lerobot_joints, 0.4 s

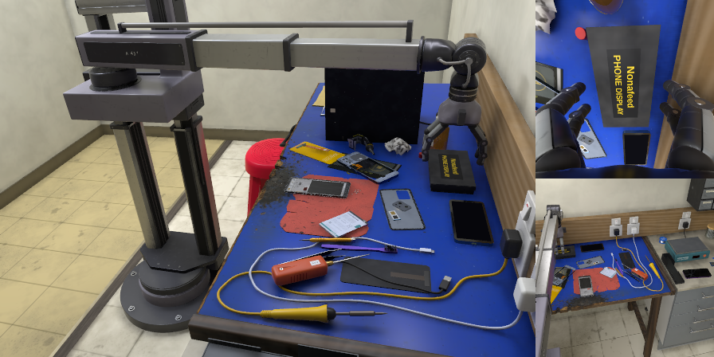R joints -83 255 288 0 -91 -7, 174 1011 817, 0 -2 -100, 0 100 -2, 109, tips 18 -63 147, 18 63 147, -18 63 147, -18 -62 147. Torso joints 733. Camera 1207 865 1343, -82 -27 -50, -27 96 -8
{"j1.pos": -83.0, "j2.pos": 255.4, "j3.pos": 287.7, "j4.pos": 0.0, "j5.pos": -91.0, "j6.pos": -6.8, "grip.pos": 87, "thumb_x.pos": 18.4, "thumb_y.pos": -62.7, "thumb_z.pos": 146.6, "index_x.pos": 18.4, "index_y.pos": 62.5, "index_z.pos": 146.9, "middle_x.pos": -18.4, "middle_y.pos": 62.6, "middle_z.pos": 146.8, "ring_x.pos": -18.4, "ring_y.pos": -62.2, "ring_z.pos": 146.9, "t1.pos": 733.1}

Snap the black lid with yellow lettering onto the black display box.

{"j1.pos": -83.0, "j2.pos": 255.5, "j3.pos": 287.8, "j4.pos": 0.0, "j5.pos": -91.0, "j6.pos": -6.8, "grip.pos": 87, "thumb_x.pos": 18.4, "thumb_y.pos": -62.9, "thumb_z.pos": 146.5, "index_x.pos": 18.4, "index_y.pos": 62.8, "index_z.pos": 146.8, "middle_x.pos": -18.4, "middle_y.pos": 63.2, "middle_z.pos": 146.7, "ring_x.pos": -18.4, "ring_y.pos": -62.4, "ring_z.pos": 146.9, "t1.pos": 781.2}
